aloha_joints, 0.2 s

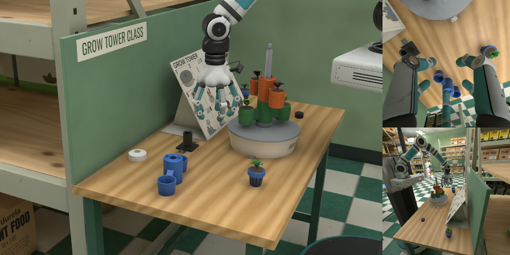R joints -48 40 98 0 43 -63, 429 414 181, 0 -1 -100, -37 93 -1, 75, tips 0 -46 147, 43 -14 147, 27 37 146, -27 37 146, -43 -14 146. Torso joints 713. Base. Camera -341 1500 655, 58 -73 -37, -78 -62 2
[-0.842, 0.690, 1.715, -0.005, 0.746, -1.108, 0.47, 0.000, -0.046, 0.147, 0.043, -0.014, 0.147, 0.027, 0.037, 0.146, -0.027, 0.037, 0.146, -0.043, -0.014, 0.146, 0.713, 0.000, 0.000, 0.000]

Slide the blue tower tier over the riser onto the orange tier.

[-0.854, 0.862, 1.507, -0.005, 0.775, -1.131, 0.48, 0.000, -0.046, 0.147, 0.043, -0.014, 0.147, 0.027, 0.036, 0.146, -0.027, 0.036, 0.146, -0.043, -0.014, 0.146, 0.713, 0.000, 0.000, 0.000]
